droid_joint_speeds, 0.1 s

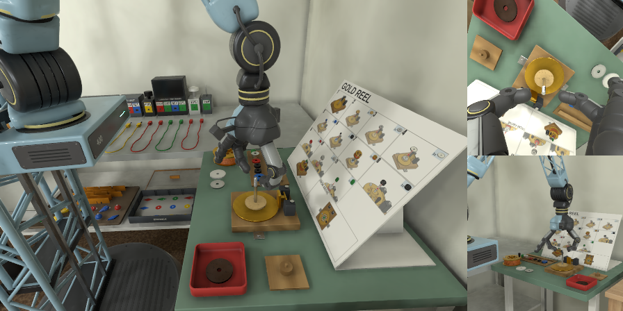R joints 41 26 24 126 -21 30 -116, 540 -177 106, 1 -1 -100, -42 91 -1, 47, tips 0 -36 158, 30 117 163, 0 34 160, -30 115 164. Torso joints 485. Camera 444 -643 420, 9 88 -47, 99 -12 -4

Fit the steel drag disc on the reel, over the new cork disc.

[0.13, -0.15, 0.26, 0.14, 0.00, 0.08, -0.48, 0.74, 0.000, 0.016, 0.001, 0.000, 0.000, 0.000, 0.000, 0.000, 0.000, 0.000, 0.000, 0.000, 0.001]
